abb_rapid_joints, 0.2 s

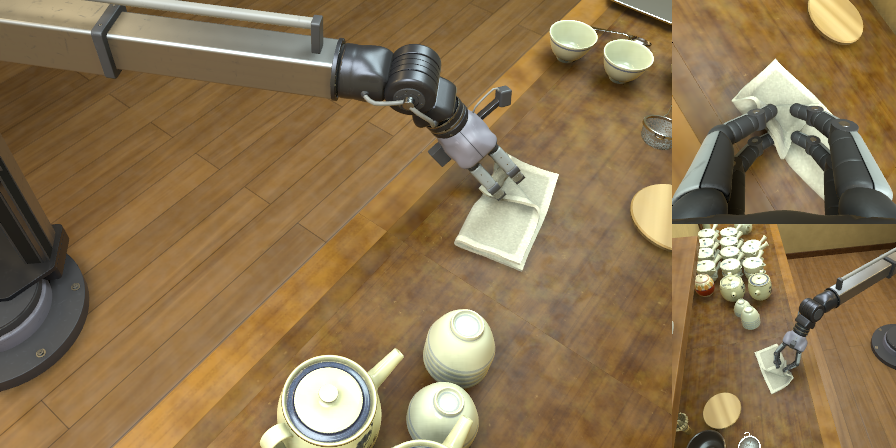R joints -74 293 293 8 -51 54, 369 1180 38, 8 63 -77, 94 20 26, 13, tips 18 -14 146, 18 14 147, -18 15 146, -18 -16 146. Torso joints 757. Camera 1017 854 791, -61 6 -79, 9 100 1
MoveAbsJ [-73.7,293.1,293.1,7.6,-50.9,53.8], vmax, fine, tool0;
g_MoveTo 12.9;
Set_thumb [18.4,-14.4,146.3];
Set_index [18.4,14.5,146.7];
Set_middle [-18.4,15.5,146.4];
Set_ring [-18.4,-16.0,146.2];
Set_torso [756.8];

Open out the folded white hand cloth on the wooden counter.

MoveAbsJ [-74.1,290.4,290.4,4.6,-49.1,54.2], vmax, fine, tool0;
g_MoveTo 14.0;
Set_thumb [18.4,-15.0,146.3];
Set_index [18.4,15.3,146.8];
Set_middle [-18.4,15.3,146.3];
Set_ring [-18.4,-17.3,146.5];
Set_torso [758.0];
